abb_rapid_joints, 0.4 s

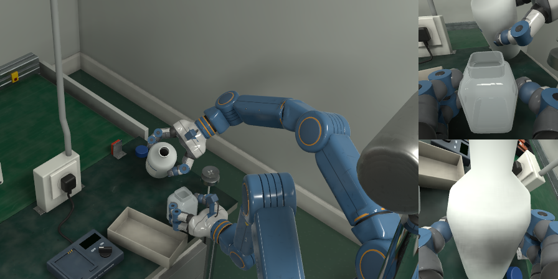R joints 20 59 6 55 41 62 -52, 676 -186 124, 34 80 -50, 87 -7 49, 65, tips 0 -45 116, 15 43 117, -15 43 117. L joints -47 74 -13 106 37 -72 80, 546 -138 68, 98 -13 -14, -13 -99 0, 54, tips 0 39 115, 15 -36 117, -15 -38 117. Torso joints 67. Camera -183 787 1303, 45 -61 -65, -76 -65 8
T_ROB_R: MoveAbsJ [20.3,59.2,6.3,55.3,41.1,61.8,-51.7], vmax, fine, tool0;
T_ROB_R: g_MoveTo 65.3;
T_ROB_R: Set_thumb [0.0,-44.9,115.6];
T_ROB_R: Set_index [15.2,42.9,117.2];
T_ROB_R: Set_middle [-15.2,43.2,117.2];
T_ROB_L: MoveAbsJ [-47.0,73.6,-12.6,106.4,36.6,-72.0,79.5], vmax, fine, tool0;
T_ROB_L: g_MoveTo 53.9;
T_ROB_L: Set_thumb [0.0,39.1,115.2];
T_ROB_L: Set_index [15.5,-36.5,117.1];
T_ROB_L: Set_middle [-15.3,-38.3,117.3];
Set_torso [67.3];

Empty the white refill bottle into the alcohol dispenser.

T_ROB_R: MoveAbsJ [17.2,56.2,2.8,58.6,36.9,60.1,-63.5], vmax, fine, tool0;
T_ROB_R: g_MoveTo 50.5;
T_ROB_R: Set_thumb [0.0,-23.0,110.6];
T_ROB_R: Set_index [15.4,23.5,113.2];
T_ROB_R: Set_middle [-15.0,23.9,113.2];
T_ROB_L: MoveAbsJ [-47.0,73.5,-12.7,106.5,36.6,-72.0,79.5], vmax, fine, tool0;
T_ROB_L: g_MoveTo 39.1;
T_ROB_L: Set_thumb [0.0,19.0,108.8];
T_ROB_L: Set_index [15.0,-18.7,111.2];
T_ROB_L: Set_middle [-13.9,-19.3,111.4];
